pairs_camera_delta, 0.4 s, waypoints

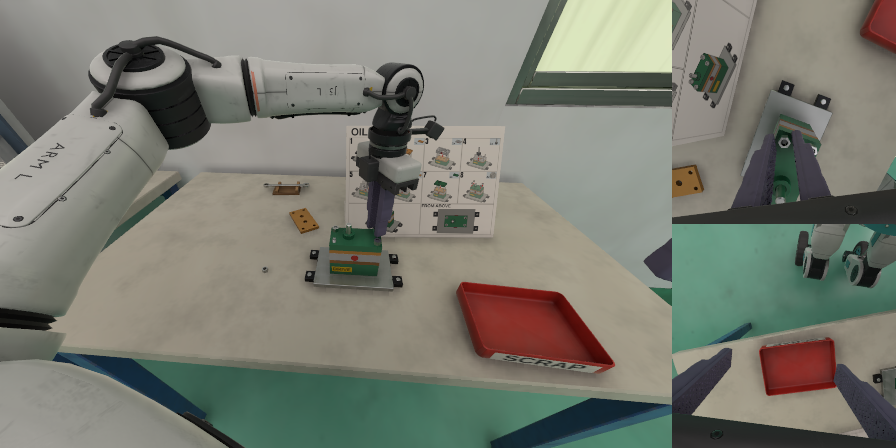R 370 53 185, -1 78 62, -92 -26 31, 128. L 88 5 488, 0 79 62, 42 56 -71, 21. Base. Head 24 38. Camera 429, 0 -78 -62

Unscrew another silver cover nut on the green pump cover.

R: position x=+0 y=+0 z=+0 rotation rx=+0.0 ry=+0.3 rz=-0.4 | L: position x=+0 y=+0 z=-1 rotation rx=+0.0 ry=+41.8 rz=+33.0 | base forward=+1 left=+0 turn_left=+0.0 | head pan=-0.1 tilt=-0.1
